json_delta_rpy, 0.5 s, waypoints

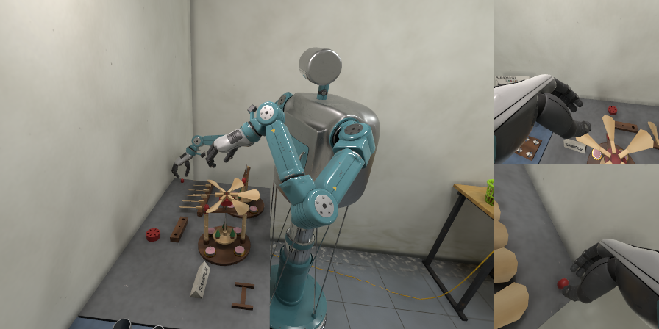R 536 -485 47, 0 0 -100, 99 13 0, 30, tips 15 24 124, 21 69 125, 4 69 125. L 460 131 428, 11 -46 -88, -97 -24 0, 31, tips 15 -23 125, 22 -69 125, 4 -70 125. Base. Camera 628 854 784, -31 -84 -44, -95 31 7

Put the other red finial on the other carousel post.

{"right": {"position": {"x": 0.5, "y": 0.2, "z": -31.6}, "rotation": {"roll": -0.2, "pitch": 0.0, "yaw": 0.0}, "grip": 0.31, "index": {"index_x": 0.0, "index_y": -0.1, "index_z": -0.1}, "middle": {"middle_x": 0.0, "middle_y": -0.4, "middle_z": 0.0}}, "left": {"position": {"x": 0.4, "y": 0.1, "z": 0.1}, "thumb": {"thumb_x": 0.2, "thumb_y": 0.6, "thumb_z": 0.0}, "index": {"index_x": 0.0, "index_y": -0.5, "index_z": 0.0}}}
